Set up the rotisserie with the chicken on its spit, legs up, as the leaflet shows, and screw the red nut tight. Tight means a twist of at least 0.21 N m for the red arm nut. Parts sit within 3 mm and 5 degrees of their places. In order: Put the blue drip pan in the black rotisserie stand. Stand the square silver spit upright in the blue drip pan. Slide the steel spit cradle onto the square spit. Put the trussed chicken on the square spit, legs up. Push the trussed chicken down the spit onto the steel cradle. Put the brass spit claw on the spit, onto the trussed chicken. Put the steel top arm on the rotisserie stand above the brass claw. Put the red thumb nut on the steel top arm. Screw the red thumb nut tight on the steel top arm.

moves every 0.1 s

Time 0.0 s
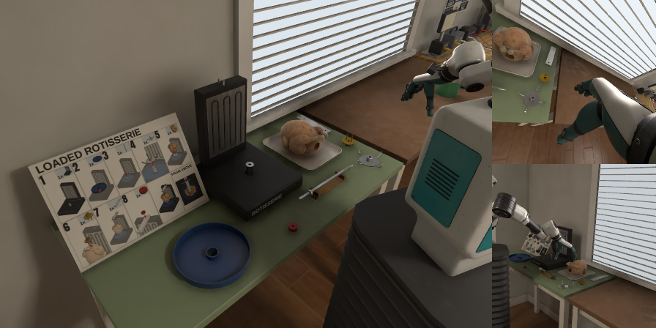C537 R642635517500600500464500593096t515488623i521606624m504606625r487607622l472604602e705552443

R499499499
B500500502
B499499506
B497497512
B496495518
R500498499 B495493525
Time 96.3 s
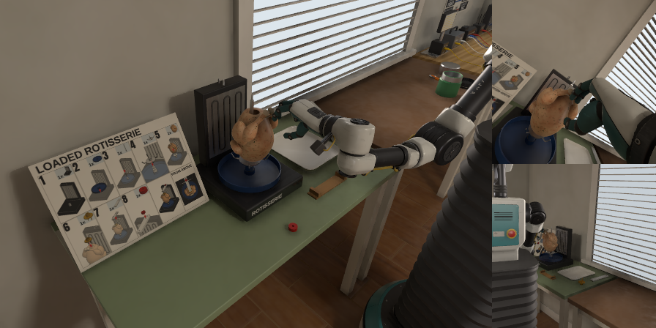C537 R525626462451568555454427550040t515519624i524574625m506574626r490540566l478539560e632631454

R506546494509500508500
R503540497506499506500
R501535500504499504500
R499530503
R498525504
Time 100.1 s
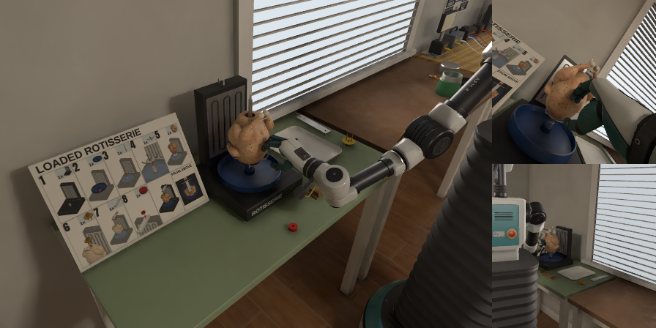C537 R518654468445558560461418543040t515519624i523574625m507575625r490540566l478539560e627629459

hold
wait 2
R507495494i501501500
R513492487
R518490482i500499500
R520489481499500501500
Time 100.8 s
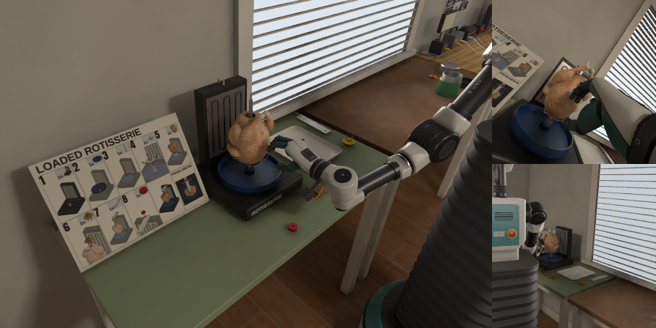C537 R523651463445558560461418543040t515519624i524575625m507575625r490540566l478539560e630632457

R526495485497498503500
R530502491495497505500
R531509499493496506500
R529511503492496506500
R524510505493496505500
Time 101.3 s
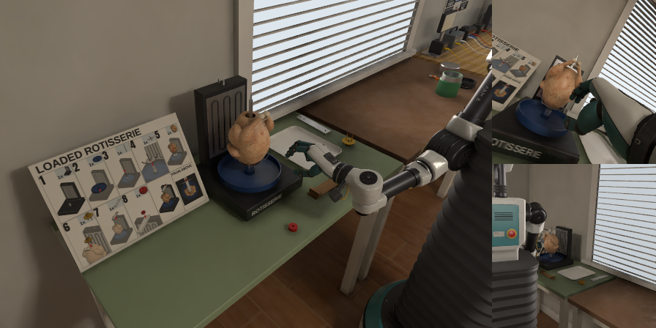C537 R537654460437559550465421550040t515519624i524574625m507575625r490540566l478539560e646640459

R517507503495497504500
R509502501
hold
hold
hold
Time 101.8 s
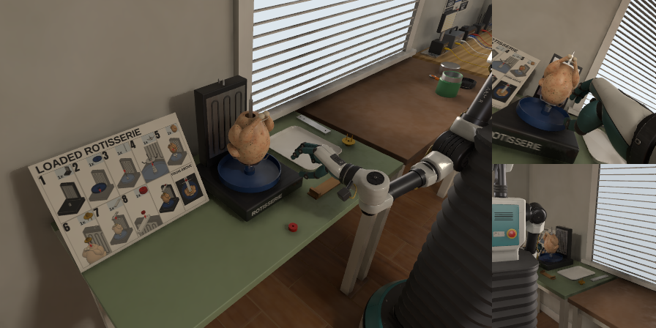C537 R540656461434559547466421551040t515519624i524574625m507575625r490540566l478539560e651642461

hold
hold
B502502494
B507504485
B512507473
B518510461
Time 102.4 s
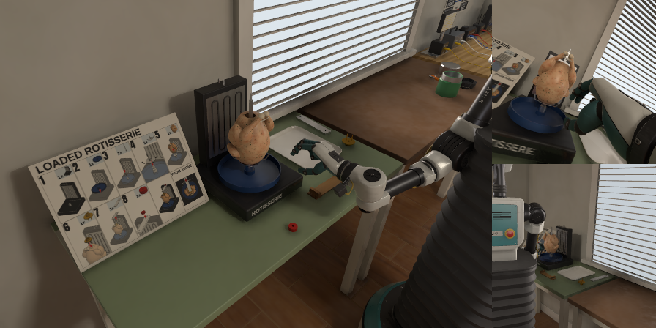C537 R540656466437559550469421553040t515519624i524574625m507575625r490540566l478539560e651642460

B523514451
B528516441
B531518434
B534519427
B536520422
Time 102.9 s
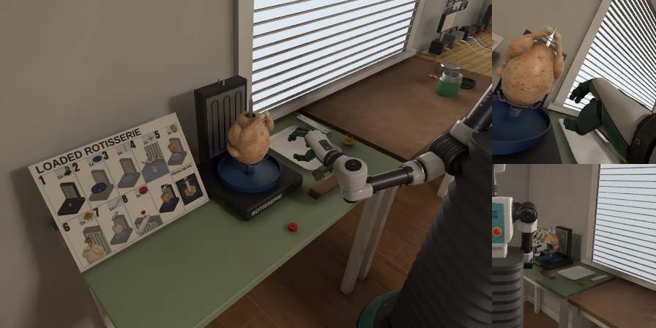C537 R539656487450559563481421559040t515519624i524574625m507575625r490540566l478539560e647642457

B538520417
B539521415
B540521415
B539521417
B537520421
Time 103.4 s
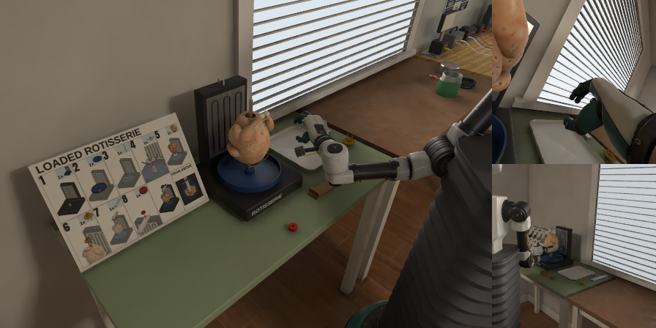C537 R546656514471559575499421562040t515519624i524574625m507575625r490540566l478539560e640642454

B534519426
B531518433
B528516440
B524514449
B518511459
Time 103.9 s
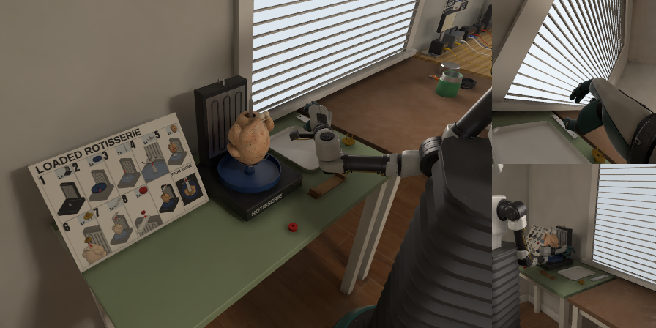C537 R555656531487559580512421560040t515519624i524574625m507575625r490540566l478539560e635642452

B513508470
B508505482
hold
hold
hold
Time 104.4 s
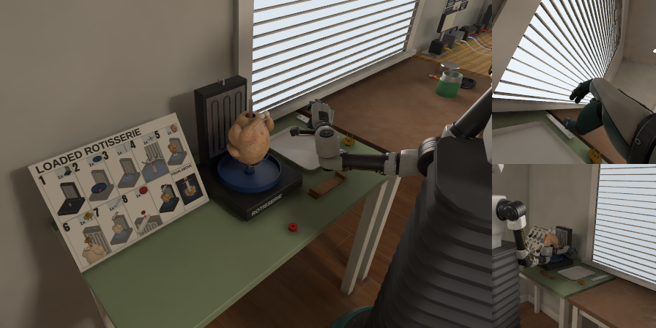C537 R559656535491559580515421560040t515519624i524574625m507575625r490540566l478539560e633642452

hold
hold
Ri500501500
Rt500495501i499507501m499493497
Rt500485502i497517502m498479485
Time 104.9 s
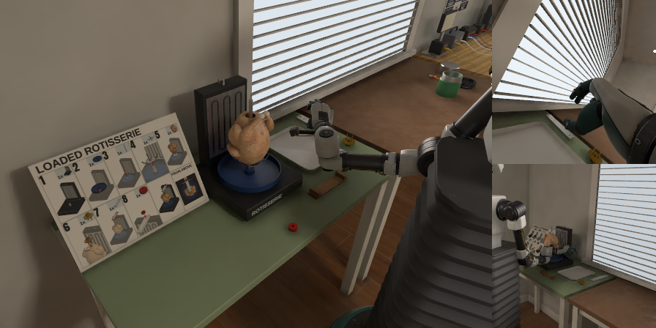C537 R558656534491559580515421560042t515517625i523578626m506571623r490540566l478539560e633642452

Rt500476501i495523501m499470464
Rt500474498i494524497m500478461
Rt500482497i494515496m501489469
hold
Rm501498493
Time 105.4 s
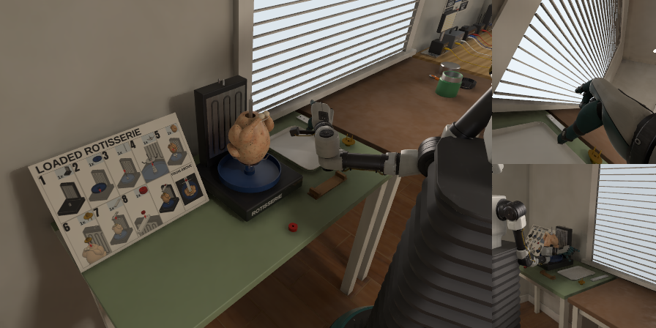C537 R558656535491559580515421560069t515488623i515602625m506543579r490540566l478539560e633642452

Rm500500495
hold
Rm500501498
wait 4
R505499509499500502500t500508502i500496501
R512501520498500504500t500517501i500488500
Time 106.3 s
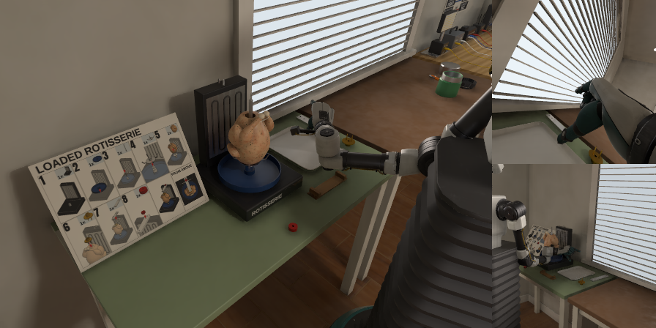C537 R560656537490559580517422560065t515491624i515599626m506543574r490540566l478539560e634642452

R521504533496499506500
R528507538493499509500t500511500
R535510535491499513500t500511500i500491500
R539514527489499515500t500514500i500487500
R544516517488499515500i500487500
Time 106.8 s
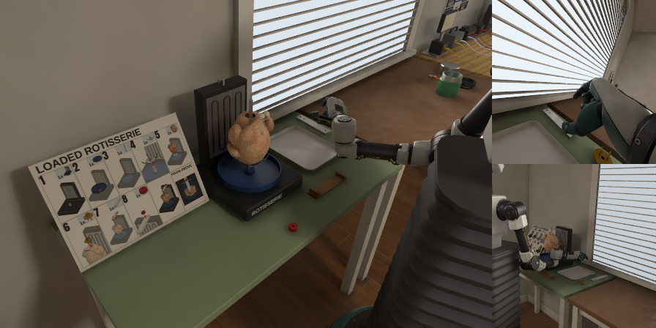C537 R575662553476567570529436571033t515514625i515580626m506543574r490540566l478539560e647644463

R547515508488499515500t500510500i500489500
R551515501488499515500t500509500i500488500
R554515496487498515500t500508500i500493500
R554513492487498514500t500502500i500494500
R552512489486498513500t500503500
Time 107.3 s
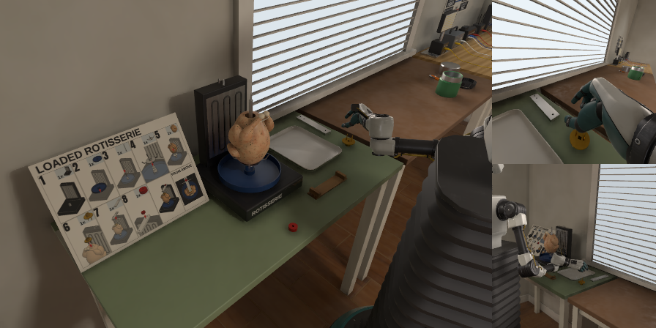C537 R600671552455572553540463584017t515524625i515568626m506543574r490540566l478539560e678641467

R544513487484498511500t500502499i500496499
R537515485483497509500t501511497i501488497m500500498r500500498l500501498
R526516486484498507500t500503499i500496499m500500499r501500500l501500500
R519517488485498506500t501507499i501493499m500500498r500500498l501500498
R511515491488499505500t499495502i499506502m500500501r500500501l500500501
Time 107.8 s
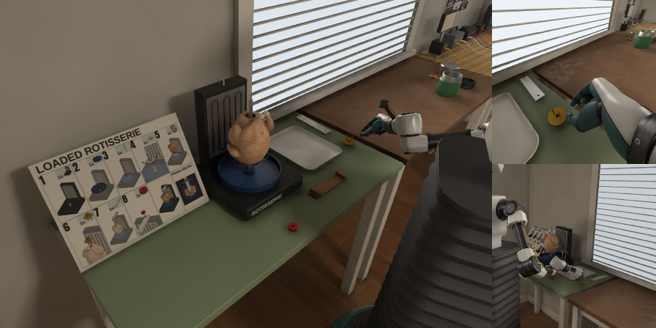C537 R616679545443576530540494592005t516531623i516560624m506543573r490540565l479539559e702629473

R507512494491500503500t499497501i499506501
R503506497l500500501
Rt500499500
hold
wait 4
R497499500
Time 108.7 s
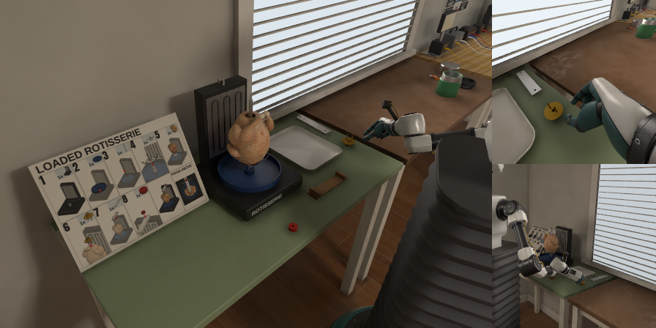C537 R617682544441577526540500592012t515528624i515566625m506543574r490540566l479539559e705627474

hold
hold
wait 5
R498499500
R497502500500499500500t500501500i500499500
R495511502500498500500t501506499i501495499m500500499r500500499l500500499
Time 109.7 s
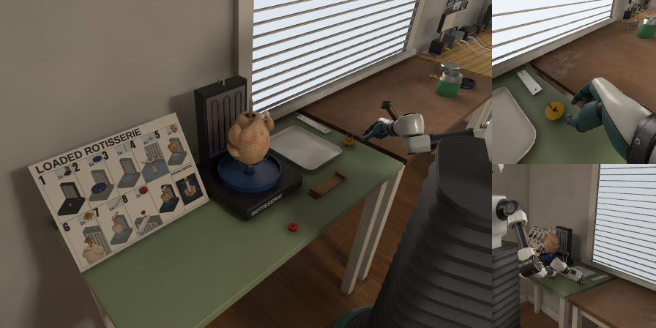C537 R616683544441577525539500592012t515528624i515566625m506543574r490540566l479539559e704628474

R492520504500498500500t500501500i500499500m500500501r500500501l501500500
R489525505500498500500t500505499i500496499m500500499r500500499l500500499
R487523505500498500500t499497501i499502501m500500501r500500501l500500501
R485515505500498500500t500498501
R485506505t500497501
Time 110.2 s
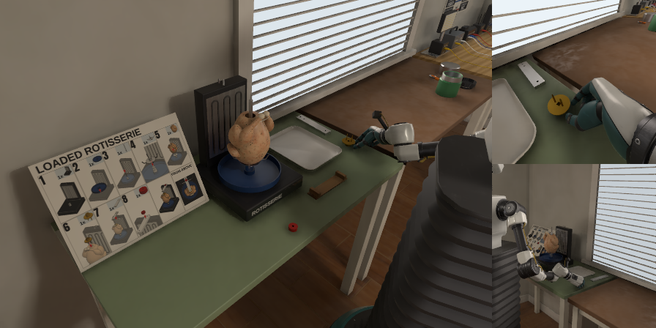C537 R610693547440576523536500593010t515529624i515565626m507543574r490540566l478539560e695634470

R486498505500499501500
R489496504500500502500
R490494503501500503500
R491493502502500503500t500495500i500505500
R491495502502500504500
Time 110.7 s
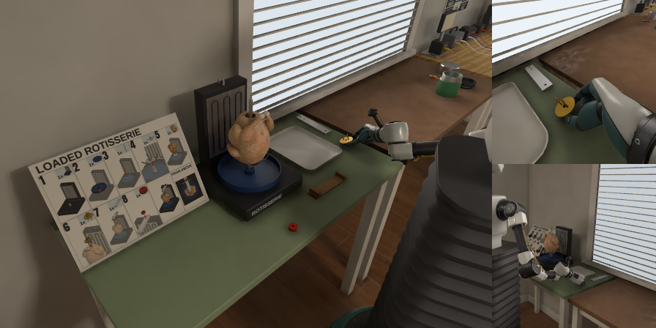C537 R605691549437574524535500593014t515526625i515567626m507543574r490540566l478539560e691636471

R491498503502500504500
R491502503501500504500t500498500
R492504502501500503500
R495503501501500502500
hold
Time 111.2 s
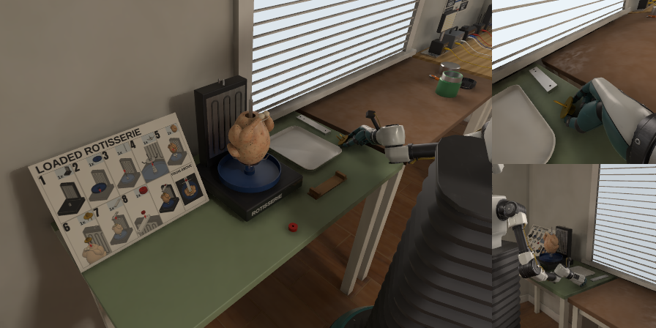C537 R602693550433570525536500593018t515524624i515570626m506543575r490540566l478539560e688638471

hold
R500498499t500506500i500494500
hold
Ri500494500
Rt500505500i500494500
Rt500504500i501494500
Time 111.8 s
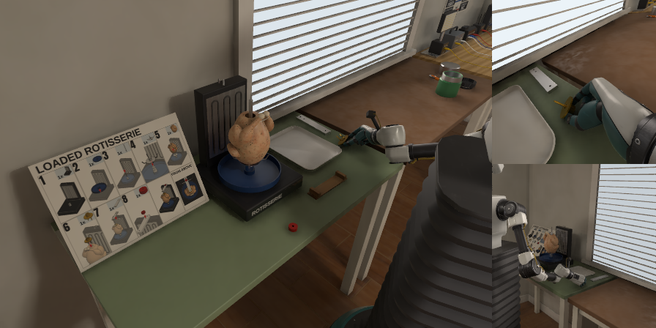C537 R602692550433569525535500593010t515529625i515564626m507543574r490540566l478539560e688637471

Rt500501499i500497499
Rt501508498i502491497m500500498r500500498l500500499
Rt501514495i502485494m500500497r500500497l501500497
Rt502518494i503483494
Rm500500497r500500497l501501497
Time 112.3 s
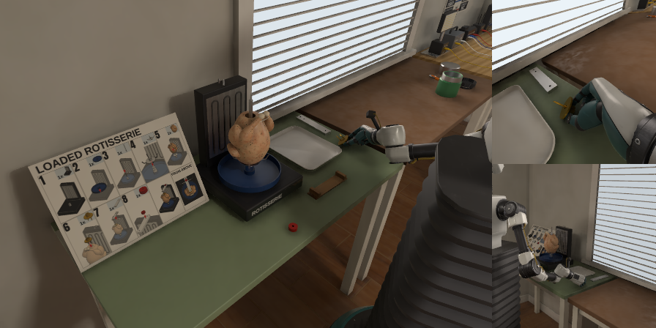C537 R602693550433569525535500593007t515530624i515561625m507544572r490540564l479539558e688637471

Rt502518495m500500497r500500497l501500497
Rm500500497
Rm500500497r500500497l500500498
hold
Rm500500497r500501497l500500498
hold
Rm500500497r500501498l500501498
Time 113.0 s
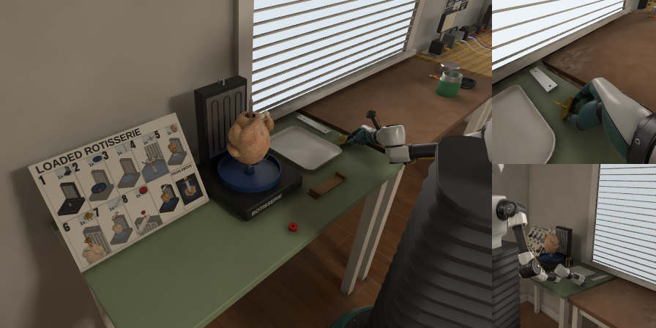C537 R602693550433569525535500593007t515530624i516561625m507544566r490540558l479539553e688637471

R500498499
hold
Rm500501498r499501499l500501499
hold
hold
R499491500r500502499l500501499
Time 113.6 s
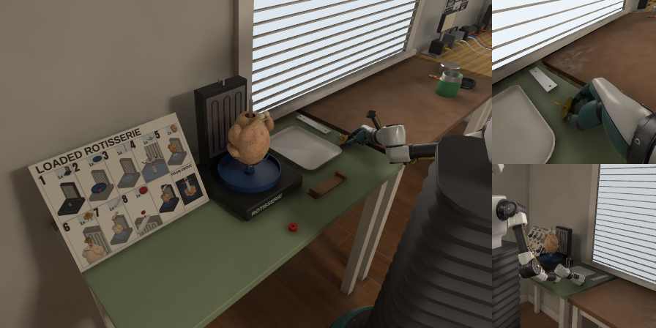C537 R602692550433570525536500593008t515530624i516561625m507545563r490542557l478541551e688637471

R499481500
R499472499
R500468498
R501465494502500497500
R503464489504500494500
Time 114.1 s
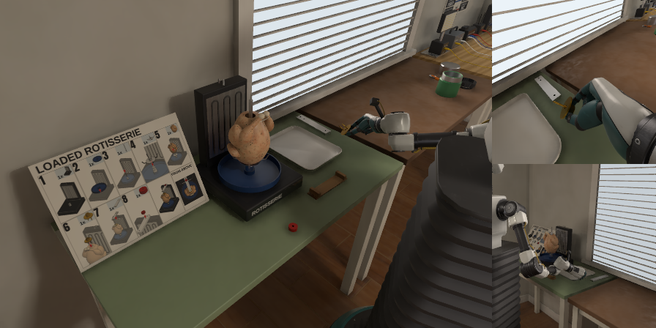C537 R603678549434571526535498593008t515530624i516561625m507545563r490543556l478542551e694634474

R505462480506499491500
R508460473508498487500
R512459469509498485500
R514457468510498485500
R515456469509498485500
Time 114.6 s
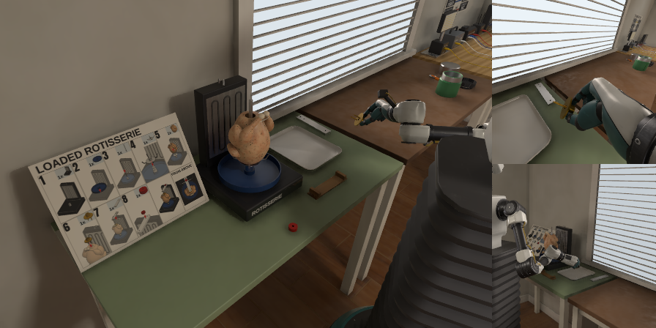C537 R610658536451579535530477593008t515530624i516561625m507545563r490543556l478542551e701631470

R517456470509498485500t503518494
R517459472508498487500
R517463475507499488500
R514471480505499490500
R510479485504499493500
